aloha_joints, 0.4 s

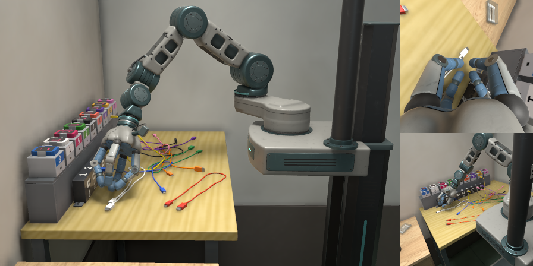R joints 52 -75 47 100 -32 4 36, 553 230 51, 16 64 -75, 99 -9 13, 24, tips 0 -21 157, 21 0 158, 0 21 158, -22 0 158. Torso joints 595. Base. Camera 267 1257 479, 5 -96 -27, -100 -5 0
[0.903, -1.311, 0.823, 1.747, -0.555, 0.066, 0.636, 0.15, 0.000, -0.021, 0.157, 0.021, 0.000, 0.158, 0.000, 0.021, 0.158, -0.022, 0.000, 0.158, 0.595, 0.000, 0.000, 0.000]

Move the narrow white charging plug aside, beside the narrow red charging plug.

[0.897, -1.287, 0.922, 1.714, -0.605, -0.017, 0.586, 0.14, 0.000, -0.021, 0.157, 0.022, 0.000, 0.158, 0.000, 0.021, 0.157, -0.021, 0.000, 0.157, 0.595, 0.000, 0.000, 0.000]
